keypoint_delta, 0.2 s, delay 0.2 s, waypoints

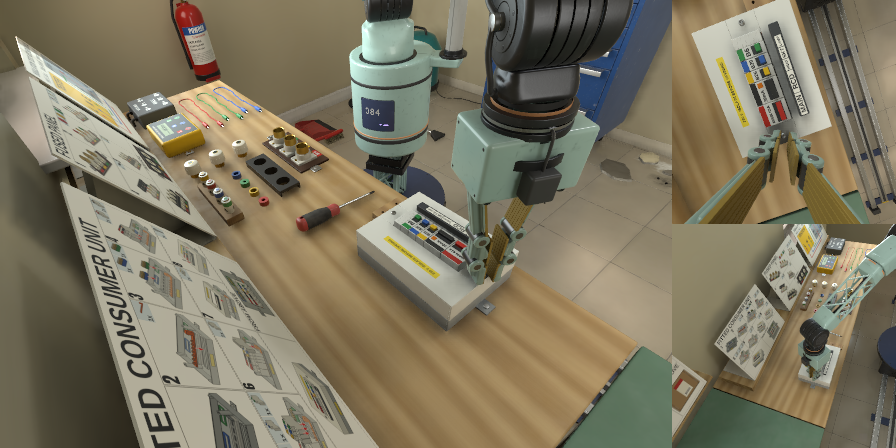R 183 441 363, 0 100 0, 99 0 16, 13. Base. Camera 534, -7 67 73, 100 10 0

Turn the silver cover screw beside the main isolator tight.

R505501503510500481490500519 B500500500
